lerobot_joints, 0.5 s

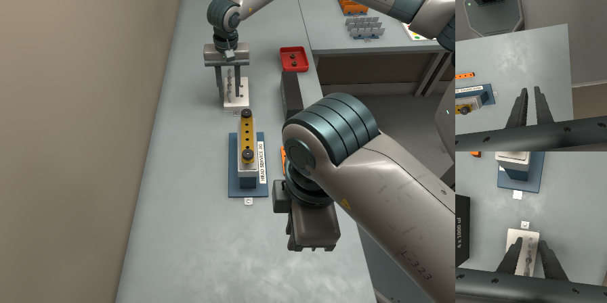R joints 101 39 -101 84 -81 86 -45, 686 -270 69, 0 1 -100, 100 0 0, 41. L joints 122 48 -102 102 113 -97 53, 564 285 240, 0 0 -100, 0 100 0, 16. Torso joints 551. Base. Camera 647 477 729, 5 -61 -79, -100 -1 -5
{"right_j1.pos": 100.9, "right_j2.pos": 38.9, "right_j3.pos": -101.4, "right_j4.pos": 84.3, "right_j5.pos": -81.0, "right_j6.pos": 86.0, "right_j7.pos": -45.5, "right_grip.pos": 32, "left_j1.pos": 122.3, "left_j2.pos": 47.9, "left_j3.pos": -102.4, "left_j4.pos": 102.3, "left_j5.pos": 113.3, "left_j6.pos": -96.8, "left_j7.pos": 53.4, "left_grip.pos": 12, "t1.pos": 551.0, "forward.pos": 0.0, "left.pos": 0.0, "turn_left.pos": 0.0}

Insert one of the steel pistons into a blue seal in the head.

{"right_j1.pos": 100.9, "right_j2.pos": 38.8, "right_j3.pos": -101.4, "right_j4.pos": 84.3, "right_j5.pos": -80.9, "right_j6.pos": 86.0, "right_j7.pos": -45.5, "right_grip.pos": 0, "left_j1.pos": 122.3, "left_j2.pos": 47.9, "left_j3.pos": -102.4, "left_j4.pos": 102.3, "left_j5.pos": 113.3, "left_j6.pos": -96.8, "left_j7.pos": 53.4, "left_grip.pos": 12, "t1.pos": 551.0, "forward.pos": -0.1, "left.pos": -0.1, "turn_left.pos": 0.0}
